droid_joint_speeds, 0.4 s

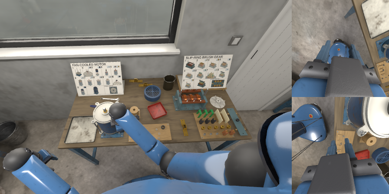R joints -37 14 103 1 -110 -58, 435 59 244, 9 8 -99, 99 9 9, 27. L joints 42 -6 122 0 -107 0, 332 442 224, 13 12 -98, 67 -75 0, 58. Torso joints 835. Base. Head -13 53. Camera 102 -16 953, 59 -13 -80, -22 -98 0

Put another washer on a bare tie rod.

[0.42, -0.29, -0.12, -0.01, 0.20, -0.20, 0.69, 0.00, 0.00, 0.01, 0.00, 0.00, 0.00, 0.39, 0.000, 0.000, 0.000, 0.000, 0.00, 0.00]
